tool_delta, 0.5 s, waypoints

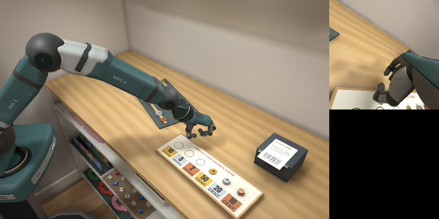R 94 649 685, 0 100 0, 98 0 17, 14, tips 18 27 106, 17 67 108, 6 44 74. Camera 694, -3 60 80, 100 6 0

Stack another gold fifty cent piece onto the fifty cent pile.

R690495499501500468499t500500500m500500500
